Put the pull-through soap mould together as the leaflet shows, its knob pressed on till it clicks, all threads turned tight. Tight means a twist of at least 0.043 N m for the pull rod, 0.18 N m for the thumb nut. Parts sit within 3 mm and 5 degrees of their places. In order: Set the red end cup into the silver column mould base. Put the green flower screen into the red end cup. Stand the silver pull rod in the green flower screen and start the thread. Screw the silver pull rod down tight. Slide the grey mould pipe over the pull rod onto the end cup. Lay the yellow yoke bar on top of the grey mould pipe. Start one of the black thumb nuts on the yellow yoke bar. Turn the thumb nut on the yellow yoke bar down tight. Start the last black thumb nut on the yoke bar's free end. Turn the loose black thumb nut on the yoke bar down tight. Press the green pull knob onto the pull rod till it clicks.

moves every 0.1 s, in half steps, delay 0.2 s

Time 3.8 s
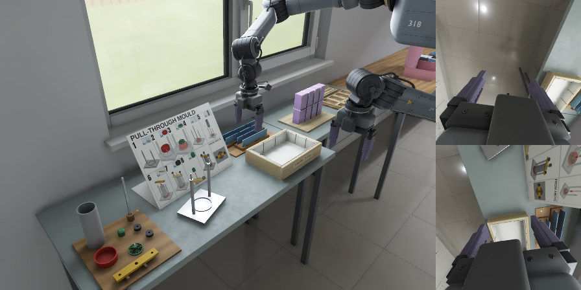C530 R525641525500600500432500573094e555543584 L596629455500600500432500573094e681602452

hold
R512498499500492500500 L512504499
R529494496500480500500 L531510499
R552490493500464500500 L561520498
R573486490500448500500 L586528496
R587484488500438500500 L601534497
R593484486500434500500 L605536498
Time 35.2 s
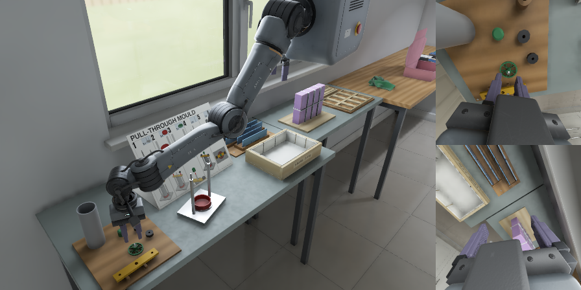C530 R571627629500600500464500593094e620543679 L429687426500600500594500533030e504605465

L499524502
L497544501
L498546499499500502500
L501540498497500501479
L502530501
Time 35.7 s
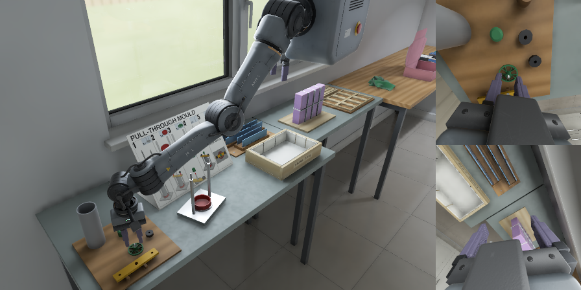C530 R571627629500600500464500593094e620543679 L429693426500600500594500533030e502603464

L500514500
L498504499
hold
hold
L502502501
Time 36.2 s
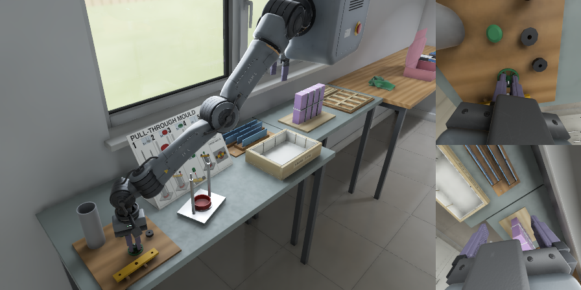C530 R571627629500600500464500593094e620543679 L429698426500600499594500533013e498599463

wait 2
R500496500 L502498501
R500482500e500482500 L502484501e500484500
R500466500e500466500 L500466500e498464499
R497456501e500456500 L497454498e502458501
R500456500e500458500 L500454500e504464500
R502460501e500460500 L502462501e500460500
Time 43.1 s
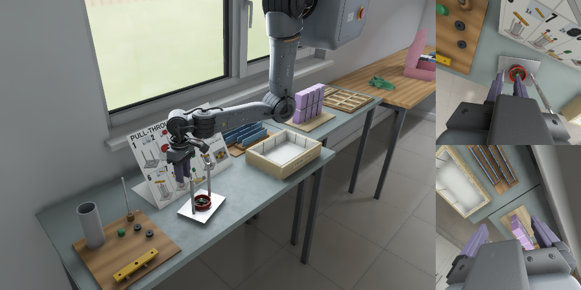C530 R571615629500600500464500593094e620530679 L464665473500600500543500590027e548611503

L446476486500388500500
L444476485500388500500
L444474485500388500500
L444474485500388500500
L438472483499396502500
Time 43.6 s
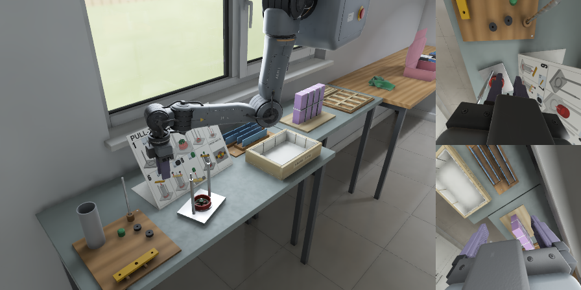C530 R571615629500600500464500593094e620530679 L448658469500600500441500581027e535611494

L427468481499412502500
L417466478500448500500
L411470476500482500500
L425484480500496500500
L448498485
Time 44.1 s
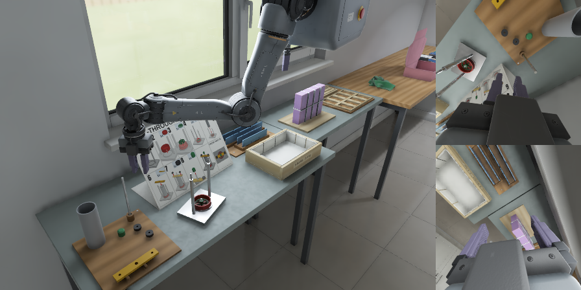C530 R571615629500600500464500593094e620530679 L430650464500600500401500510027e515605486

L474506493
L491506499
L500506500
hold
hold
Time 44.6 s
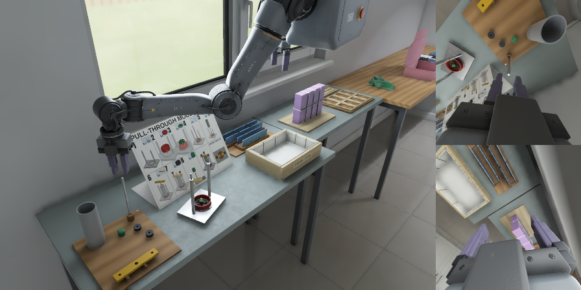C530 R571615629500600500464500593094e620530679 L417649461501600500400501508027e502598485

hold
hold
L498524499
L498550499
L500572500
L500582500
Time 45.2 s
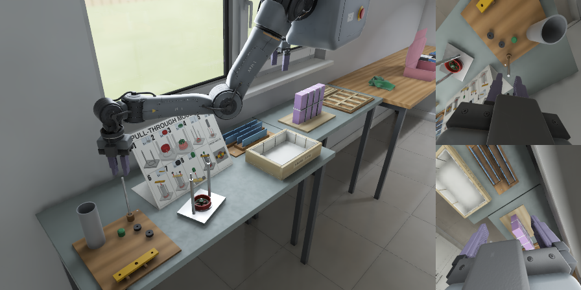C530 R571615629500600500464500593094e620530679 L417651460500600500400500508027e502598486

L500578500
L497564501
L498544499
L500526500499500502473
L501514498
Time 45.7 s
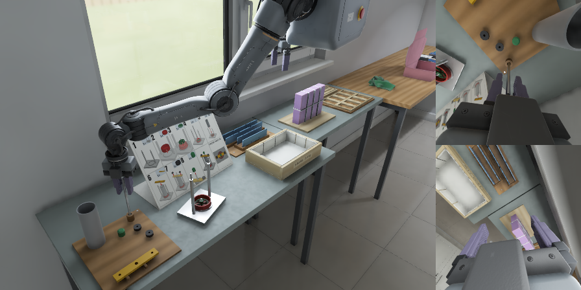C530 R571615629500600500464500593094e620530679 L417671461501600500400501508027e499597489

L502510501
hold
hold
hold
hold
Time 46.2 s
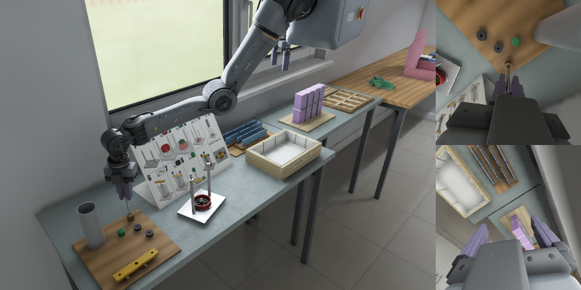C530 R571615629500600500464500593094e620530679 L417675461500600500400500508009e498596490

hold
L500474500
L501448498
L510436503500494500500
L523438512500482500500
L553450528501454498500
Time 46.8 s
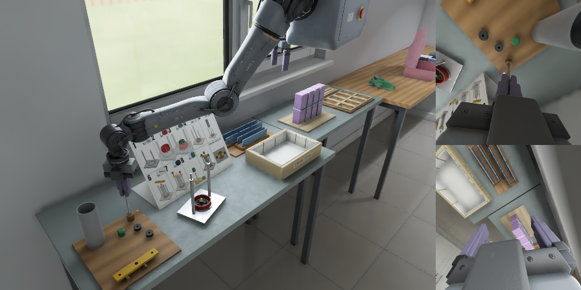C530 R571615629500600500464500593094e620530679 L417670460500600499400500508008e500598490

L580466542501426498500
L598482550501406498500
L603494554501396498500e595528478
L607500551500394500500e597520468
L611504544500394500500
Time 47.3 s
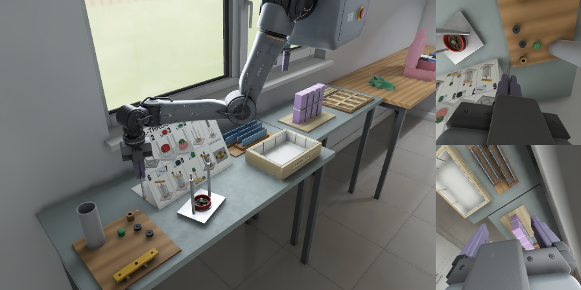C530 R571615629500600500464500593094e620530679 L433658469500600499409499458008e517606488

L615506535501392498500e596504451
L615504523501396498500e602500466
L606504506501410498500e599494476
L592504491501430498500e588492490
L568502485500458500500e567494498
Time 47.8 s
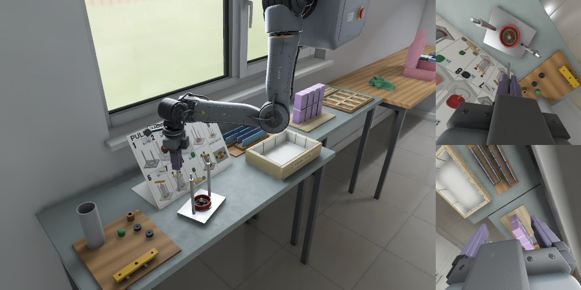C530 R571615629500600500464500593094e620530679 L463658479500600499486499401008e545609477

L547500489500480500500e545494499
L522500495
L508502498
hold
hold
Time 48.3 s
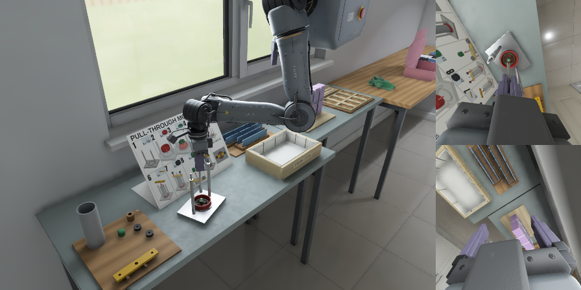C530 R571615629500600500464500593094e620530679 L480658477500600500522500402008e561607476

hold
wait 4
L498512499
L498526499
L497530501
L498524499
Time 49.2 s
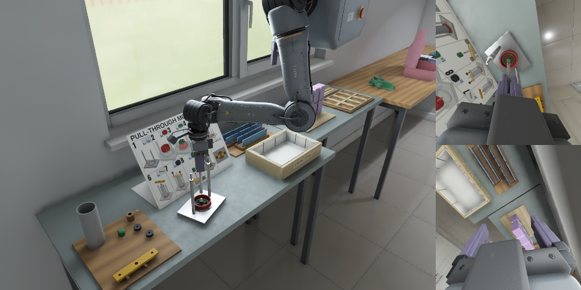C530 R571615629500600500464500593094e620530679 L480659477500600500522500402008e561607478

L500518500
L500514500
L502510501
L500508500
L499508497
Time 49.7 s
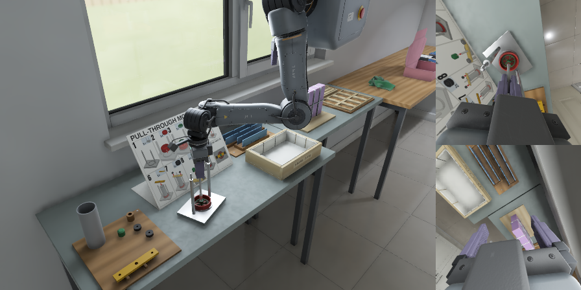C530 R571615629500600500464500593094e620530679 L480666477500600500522500402008e560609487

L500506500
hold
hold
L502504501500548500500
L502506501500596500500
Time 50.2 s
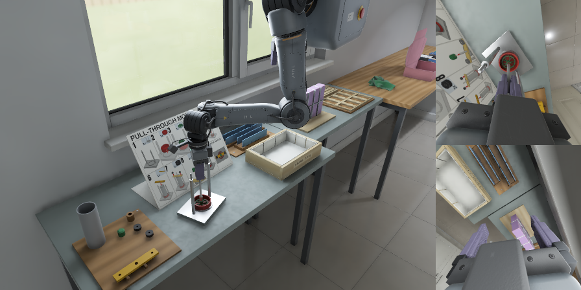C530 R571615629500600500464500593094e620530679 L480667477500600500522500402008e559610489

L502506501500614500500
L502506501500616500500
L502506501500616500500
L502506501500616500500
L502506501500616500500
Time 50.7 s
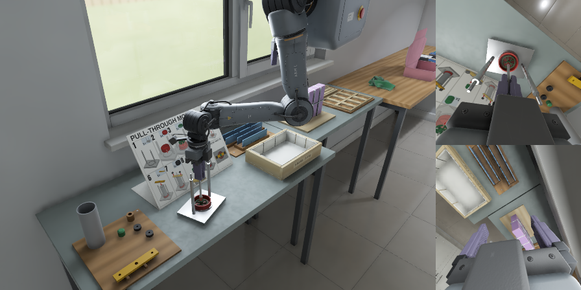C530 R571615629500600500464500593094e620530679 L480667477500600500438500422008e563609495

L502506501500616500500
L502506501500616500500
L502506501500616500500e502500513
L502506501500616500500
L502506501500618500500e498500503
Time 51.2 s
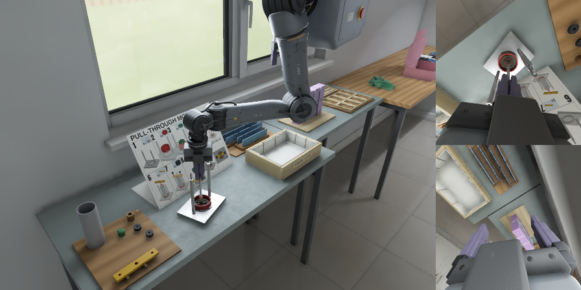C530 R571615629500600500464500593094e620530679 L479667477500600500400500508008e566609499

L502506501500616500500
L502506501501616498500e498500503
L501506503498616499500e499500497
L502506501500618500500e498500499
L503506502500616500500e499500497
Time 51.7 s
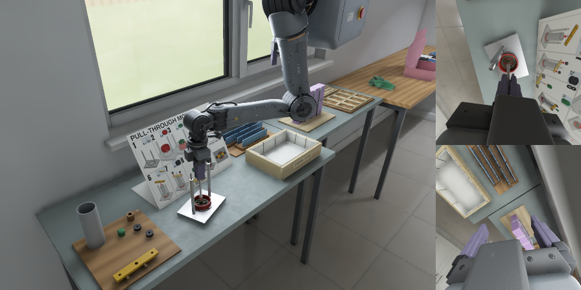C530 R571615629500600500464500593094e620530679 L479667477500600500460500592008e566609500

L503506502500616500500
L503506502500618500500e501500503
L503506502498616499500
L502506501499616497500e500502500
L503506499501616498500e497500501
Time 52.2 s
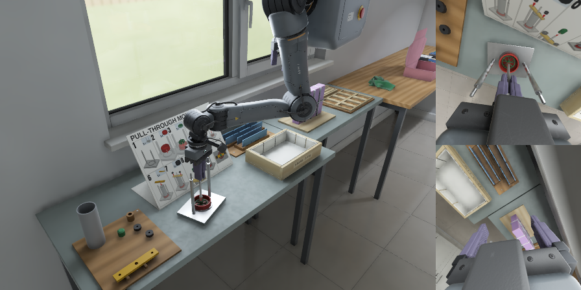C530 R571615629500600500464500593094e620530679 L480667477499600500563501578008e566609500

L503506499500618500500e498500499
L503506502498616499500
L503506499500616500500e501500503
L504506500500608500511
L503504499500570500500
